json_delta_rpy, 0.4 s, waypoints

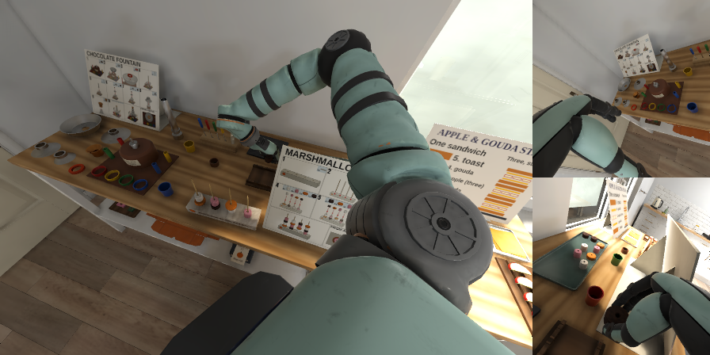R 435 -362 160, 15 -28 -95, -88 -48 0, 19, tips 13 23 104, 18 54 105, 3 55 105. L 414 146 519, 0 0 -100, -100 0 0, 81, tips 13 10 103, 18 -89 104, 3 -90 105. Base. Head -39 47. Camera 109 -50 606, 46 -43 -78, -62 -78 7

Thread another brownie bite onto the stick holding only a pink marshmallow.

{"right": {"position": {"x": -24.9, "y": -95.3, "z": -30.0}, "rotation": {"roll": 0.2, "pitch": -0.3, "yaw": -8.3}, "grip": 0.06, "thumb": {"thumb_x": 0.2, "thumb_y": 10.4, "thumb_z": -2.8}, "index": {"index_x": -0.5, "index_y": -5.6, "index_z": -1.7}, "middle": {"middle_x": 0.3, "middle_y": -4.9, "middle_z": -1.5}}, "left": {"rotation": {"roll": -0.1, "pitch": 0.2, "yaw": 0.0}}, "base": {"forward": -0.4, "left": -0.5, "turn_left": 0.0}}
